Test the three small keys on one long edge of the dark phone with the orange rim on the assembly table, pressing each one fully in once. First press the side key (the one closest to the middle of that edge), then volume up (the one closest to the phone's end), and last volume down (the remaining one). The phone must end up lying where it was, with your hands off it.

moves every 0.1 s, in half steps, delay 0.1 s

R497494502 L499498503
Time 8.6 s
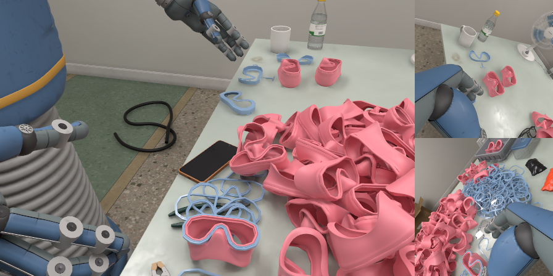C533 R461576344571542556539542418154t526483696i537667699m507668700r478668694e326475285 L517589525557553438453459422154t526517696i537333699m507332700r478331694e479442553

Lt511494502i500495498m500498500
Lt559458501i503476489m500486498r499494498
Lt592411480i506455473m500464493r498481493
Lt583371447i509446461m501445481r494454477
L497498502t520361425i507462470m501442468r494453474
Lt474399439m501467478r494461472
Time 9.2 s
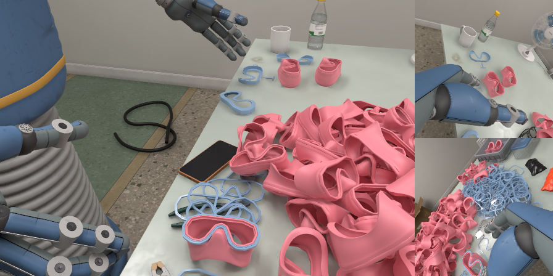C533 R461576344571542556539542418154t526483696i537667699m507668700r478668694e326475285 L517589525558553438453459422100t629413666i544288672m507285688r474299680e479441553

Lt469451471i502492491m500484485r497486488
L498498501t484488495i498500500m500495495
R497496499 Lt496513511i489537529m499535523r500516513
Lt487535520i485589543m499611528r504582531
Lt470557517i488629533m502659478r509644495
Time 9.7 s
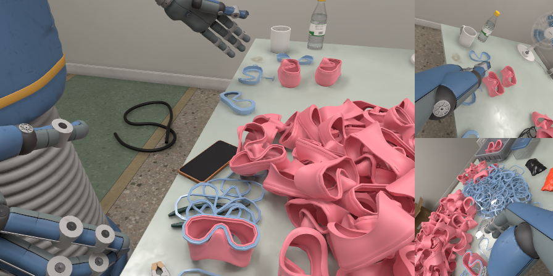C533 R461576344571542556539542418154t526483696i537667699m507668700r478668694e326475285 L517589525557553437453459422033t596345629i539294678m507279683r470284669e479442553

Lt451570500i495603512m504628433r511638435
Lt456556489r508578417
Lt470536488i500516497m502512468
Lt485514494i501507498m500503489
Lt495503497i500505499m500500492r500500495
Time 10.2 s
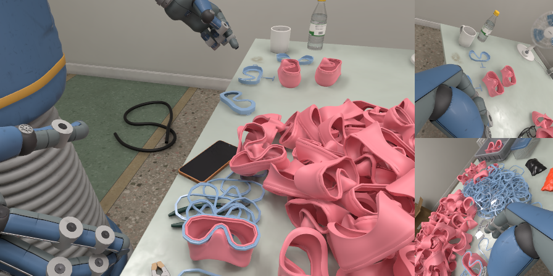C533 R461576344571542556539542418154t526483696i537667699m507668700r478668694e326475285 L517589525557553438453459422000t541426630i530413701m511430627r482435610e479441553

Rt511506502i500505498m500501500 Lt497502499i501508498
Rt559542501i503524489m500514498r499506498 Lt499501498i501506498
Rt593589480i506545473m500536493r498519493
Rt583629447i509554461m501555481r494547477
Rt520639425i507537470m501558468r494547473 Li500499500
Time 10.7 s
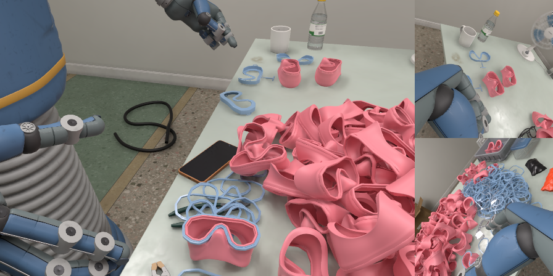C533 R461576344572542556539542418129t604540691i541696684m507693696r477681690e326475285 L517589525557553438453459422000t537430629i532423698m511430620r482435606e479441553

Rt474602439i504521481m501533478r494538472
Rt469549471i502509490m500516485r497514487
Rt484511496i499503496m500505495
Rt495486512i489466526m499466522r500483514
Rt487464520i485412541m499381525r504413532
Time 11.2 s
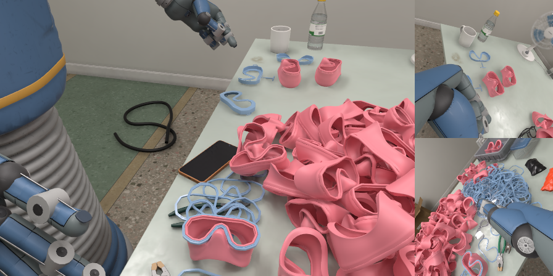C533 R461576344571542556539542418044t599660622i545720665m508740667r470725661e326475285 L517589525557553438453459422000t537430629i532423698m511430620r482435606e479441553

Rt470443517i488374531m502339472r509354494
Rt451431499i497392508m504376432r511363434
Rt456444492i501442494m504446435r509425421
Rt472467490i501480495
Rt485490491i500496499m500497489r500498488
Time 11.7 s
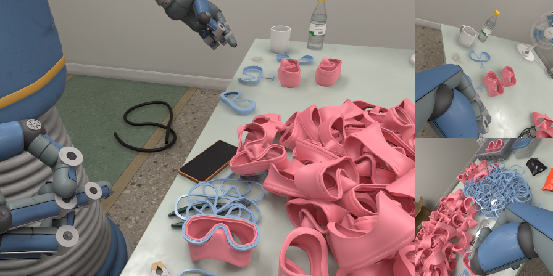C533 R461576344571542556539542418000t549578638i531581700m510571629r482564617e326475285 L517589525557553438453459422000t537430629i532423698m511430620r482435606e479441553

Rt495497495m500500492r500500492
R499496506497500499500t498498498r500501494 L498498497501500502500
R503498515492498498500t498498498 L497498485504502502500
R509500532483494499500t498500498 L497498466507502507500
R517506551473490499500t498500498e632460504 L495498446512504511500
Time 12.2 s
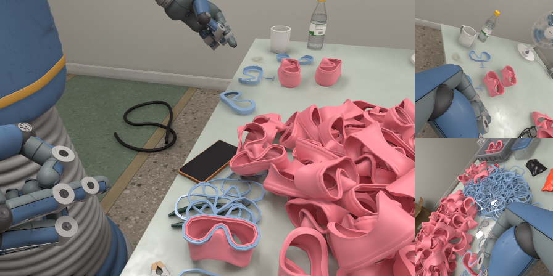C533 R461576344571543555539541418000t539570630i531579699m511570620r482565607e327475285 L517589524557554438453459422000t537430629i532423698m511430620r482435606e479441552

R524508570466486499500 L493498428517506515500
R529512584460482497500 L494498413522508519500
R533512593457480497500 L492498405525508520500e468442327
R535514597455480496500 L491498398526508521500e453442315
R534516600453480497500 L490498397524508522500e440448310
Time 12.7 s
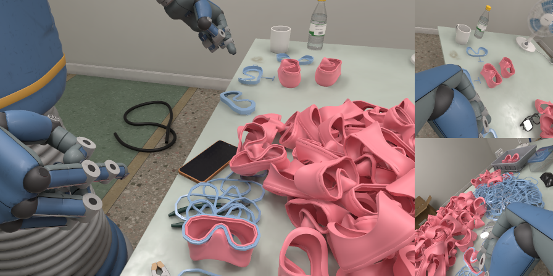C533 R467580357567556549548518414000t537570629i531578699m511570620r482565607e365468289 L515590509548568444454465419000t537430629i532423698m511430620r482435606e474431523

R534518600453480497500 L491498396524508522500e425454312
R535520601453480497500 L491500396524510522500e412464311
R534522600453480497500 L493500395526510521500e408474326
R533524598455480496500 L493500397524510522500e405484340
R529522588459482496500 L492502407522508519500e411498357
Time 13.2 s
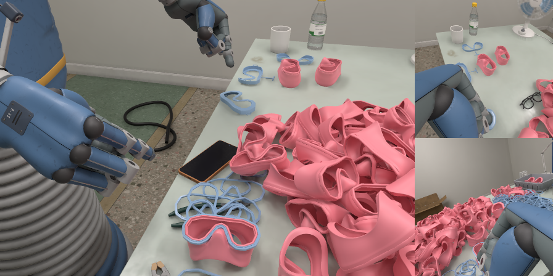C533 R474585375561570537559490420000t537570629i531578699m511570620r482565607e403470307 L513591489534583455455473415000t537430629i532423698m511430620r482435606e458423488

R525520579463484498500 L493502416518508517500e415508369
R522518570467484498500 L494502425517506515500e426516391
R519518562470486498500 L496500431513506513500e449514426
R517516558473488499500 L497500437512506511500e474512460
R516516554475490498500 L495504441512506511500t500499500e504510495
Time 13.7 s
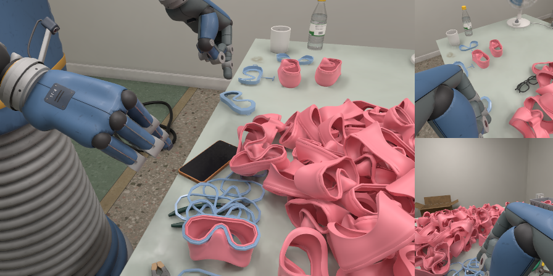C533 R478589388559576526567472431000t537570629i531578699m511570620r482565607e419474321 L511592474523591465454479414000t537430629i532423698m511430620r482435606e444424470

R518518557473488499500 L496506438513506513500e539510534
R523524568467486498500 L492508426515508516500e579518573
R528532580460482497500 L492510412518508520500e604536592
R528540590455482496500 L491510403521508522500t500499500e613560589
R529544591452480496500 L492512400523508523500e601582563
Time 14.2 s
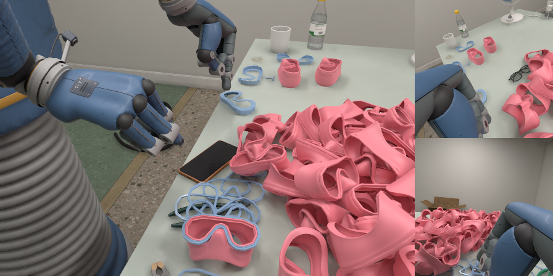C533 R483594399558580515572458444000t537570629i531578699m511570620r482565607e433478339 L510594460514596475452484414000t537431629i532424698m511430620r482435606e450425475

R528546590452480496500 L493512397523508523500e578592528
R526548583453482497500 L492514400520510523500e564602506
R522548577457482497500e540530638 L495516408518508520500e549604492
R518542565463486498500 L495516422514508515500e537596483
R513534549473488499500 L494514444509506511500e526580485
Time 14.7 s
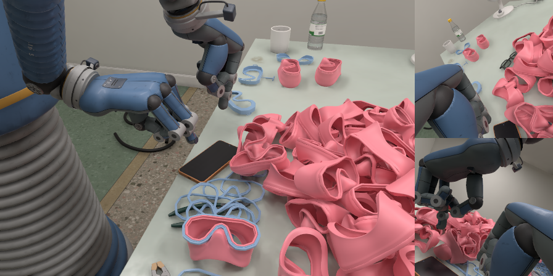C533 R489604415559581496576443471000t537570629i531578699m511570620r482565607e445487366 L507597441497600492450492414000t537431629i532424698m511430620r482435606e464441479

R506520532483492499500 L496508464504504507500e520558494
R501510516 Le516536502
L498500494
hold
R499498503500500500500
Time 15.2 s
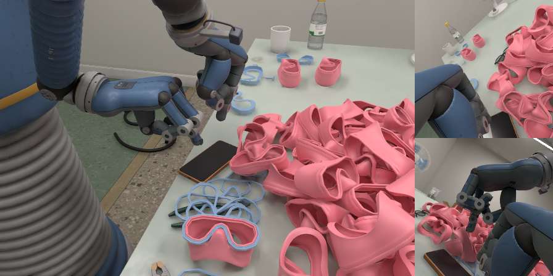C533 R491609421560579489577439483000t537570629i531578699m511570620r482565607e447490378 L506599433492600498448494415000t537431629i532424698m511430620r482435606e467451477

hold
hold
hold
R497496502 L499494503
R496494501 L498494504
hold
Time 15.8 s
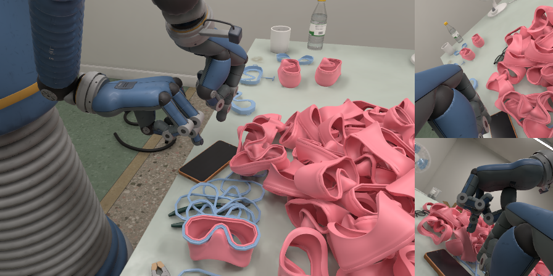C533 R491609421560579489577439483000t537570629i531578699m511570620r482565607e447490379 L507599433492600497448493415000t537431629i532424698m511430620r482435606e467450478

hold
L498496501
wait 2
R504506507
R509516513 L497498499
R516534521498500501500 L496502498
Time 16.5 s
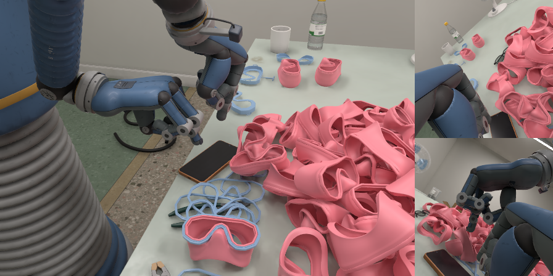C533 R491609421560579489577439483000t537570629i531578699m511570620r482565607e447489378 L507599433492600497448493415000t537431629i532424698m511430620r482435606e467450478

R517548522 L495504496
R516558521 L494506494
R512564514 L495508492
R505558511 L494512487e507532493
R502548506 L493516486e512540497
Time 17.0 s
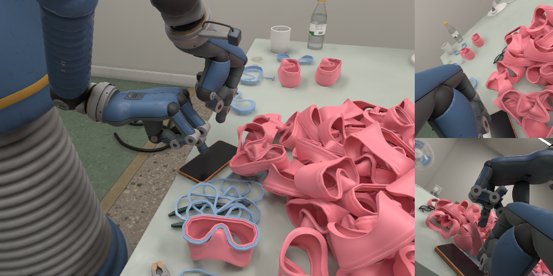C533 R495619424560579488577439483000t537570629i531578699m511570620r482565607e447497383 L506600432492600497448493415000t537431629i532424698m511430620r482435606e467452477

R499534503 L492520484e516548499
R497526499 L492522484e515550497
R490516499 L492526484e512552492
R481510496 L491528482500500500500e506552484
R464508492i500498499 L491530479e506552487
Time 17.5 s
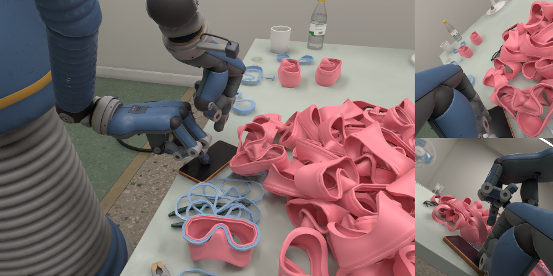C533 R495626425560579488577439483000t537570629i531579699m511570620r482565607e447504385 L505604429492600497448493415000t537431629i532424698m511430620r482435606e469458476

R452506489i501495499 L492530481e508554490
R441506486 L492530481e509554496
R438506486i501495499 L492530484499498498500e511558498
R447504489i501491497 L493530486
R461506492i501491497 L493532486
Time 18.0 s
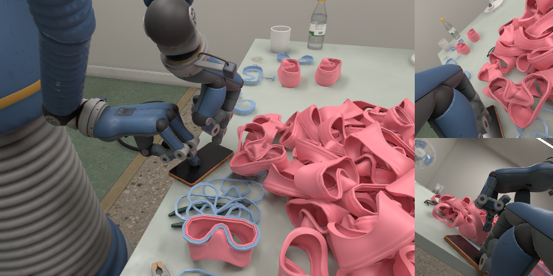C533 R487626423560579489577438483000t537570629i531582700m511570620r482565607e446506384 L504611425492600498448494415000t537431629i532424698m511430620r482435606e470467474

R480506494i501492498 L495532484
R492510495i501492497 L493532486e503552493
R501512497i502490497 L494524487e507552500
R502514496i502489496 L493518493e511546510
L498508497
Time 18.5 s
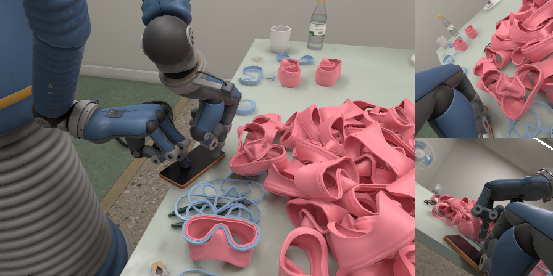C533 R484626422561578489577438483000t537570629i531579699m511570620r482565607e446508383 L502618422492600498449494414000t537431629i532424698m511430620r482435606e470475473

Ri501490496
Ri502489496
hold
hold
Ri502489496 L500508500
Ri502488496 L502520499
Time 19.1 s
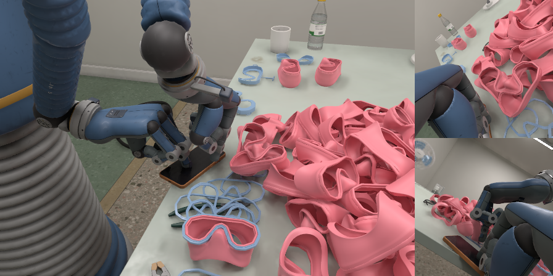C533 R484626422561578489577438483000t537570629i532578699m511570620r482565607e446507383 L502619421492600497449494414000t537431629i532424698m511430620r482435606e471478474

L502530499
Ri501489496 L500534500
L498526501498502501500
L495518503
L493506504
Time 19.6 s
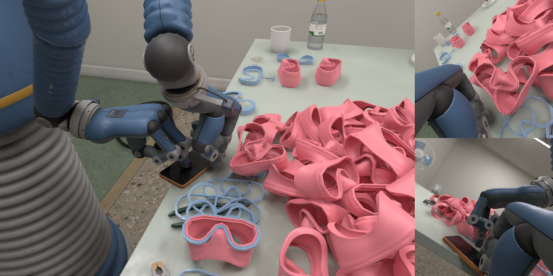C533 R484626422561578489576438483000t537570629i532577698m511570620r482565607e446507383 L503624421492600498449494414000t537431629i532424698m511430620r482435606e471483473

L493500507
L491496508
L491496508
L491496508
L490498507i499497500
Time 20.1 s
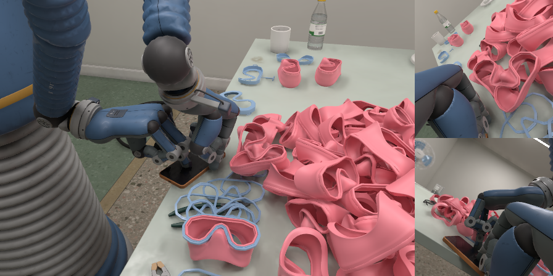C533 R484626422561578489576438483000t537570629i532577698m511570620r482565607e446507383 L502626422492600497448493415000t537431629i532424698m511430620r482435606e471483473

hold
L492498505i499496501
hold
hold
L500498500
L508498497i499496501
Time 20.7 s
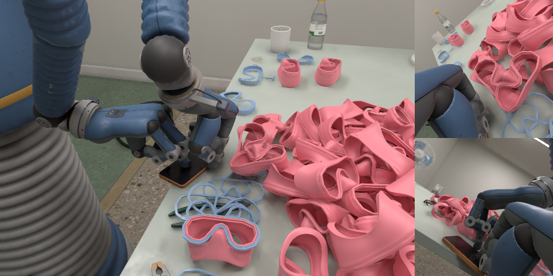C533 R484626422561579489577438483000t537570629i532576698m511570620r482565607e446507383 L501626422492600497448493415000t537431629i532424698m511430620r482435606e472482474

L519498507
L529498522
L532496534i500499501
L530496538
Ri501491497 L518496531i500501500
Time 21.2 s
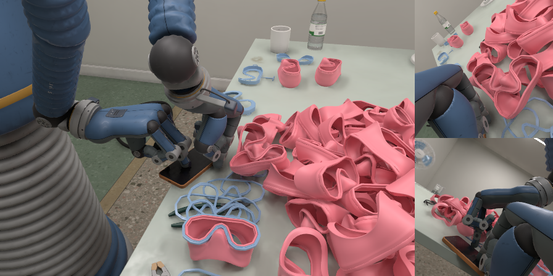C533 R484626422561579489577438483000t537570629i532576698m511570620r482565607e446507383 L505626424491600497448493415000t537430629i532423699m511430620r482435606e472483475

L504498521i500501500
L494498513i500501500
L489498509
hold
Ri501492497 L493496507
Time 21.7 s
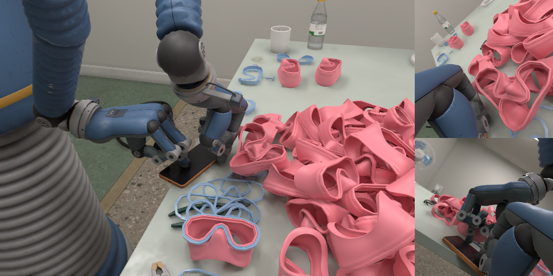C533 R484626422561579489577438483000t537570629i532576698m511570620r482565607e446507383 L507626428491600497448493415000t537430629i532423699m511430620r482435606e474481478

hold
hold
L495498503
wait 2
Ri501493497 L501496497
L506496491
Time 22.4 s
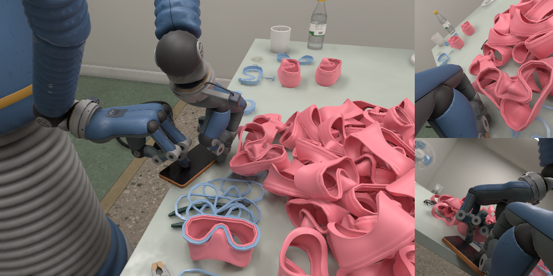C533 R484626422561579489577438483000t537569629i532576698m511570620r482565607e446507383 L506626429492600497448493415000t537430629i532423698m511430620r482435606e475481478

L501498483
Ri500495498 L494498476
Ri500496499 L486498483
L484498494
L488496503
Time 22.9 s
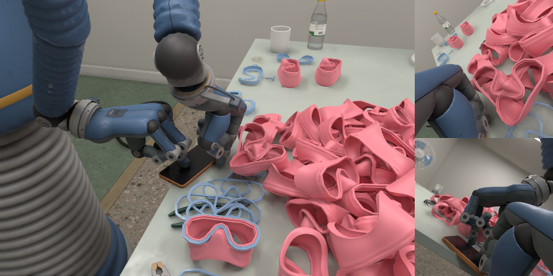C533 R484626422561579489577438483000t537569629i532577698m511570620r482565607e446507383 L505626426491600497449493415000t537430629i532423699m511430620r482435606e473483476

R497516499i501494498 L488496508
L491498508
L492498505
L493498504
L493498504
hold
